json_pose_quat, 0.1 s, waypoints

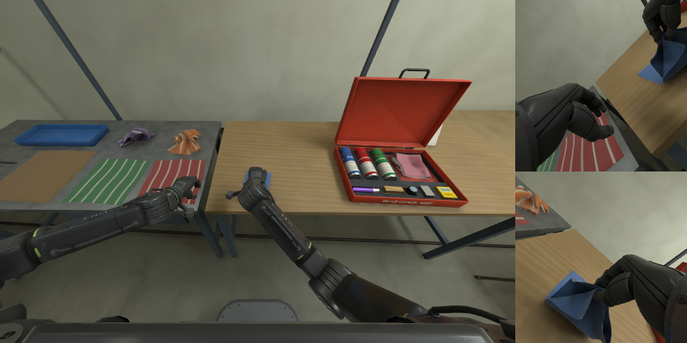R 552 16 100, 37 -2 -93, 93 -6 37, 0, tips 13 31 105, 18 42 106, 4 42 107, -10 39 102, -24 40 92. L 495 229 107, 33 -6 -94, -93 17 -34, 24, tips 13 -21 105, 17 -58 105, 4 -58 105, -10 -58 102, -23 -60 92. Base. Head 0 49. Camera 131 2 635, 66 0 -75, 0 -100 0
{"right": {"position": [0.552, 0.016, 0.100], "rotation": [0.137, 0.716, 0.672, 0.131], "gripper": 0.000, "thumb": [0.013, 0.031, 0.105], "index": [0.018, 0.042, 0.106], "middle": [0.004, 0.042, 0.107], "ring": [-0.010, 0.039, 0.102], "little": [-0.024, 0.040, 0.092]}, "left": {"position": [0.495, 0.229, 0.107], "rotation": [0.109, -0.631, 0.756, -0.132], "gripper": 0.024, "thumb": [0.013, -0.021, 0.105], "index": [0.017, -0.058, 0.105], "middle": [0.004, -0.058, 0.105], "ring": [-0.010, -0.058, 0.102], "little": [-0.023, -0.060, 0.092]}, "base": [0.000, 0.000, 0.000], "head": [0.002, 0.851]}

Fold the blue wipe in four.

{"right": {"position": [0.590, 0.014, 0.089], "rotation": [0.054, 0.737, 0.672, 0.050], "thumb": [0.014, 0.043, 0.101], "index": [0.017, 0.035, 0.103], "middle": [0.004, 0.035, 0.104], "little": [-0.023, 0.040, 0.092]}, "left": {"gripper": 0.025, "middle": [0.003, -0.058, 0.105], "little": [-0.023, -0.059, 0.091]}, "head": [0.004, 0.850]}
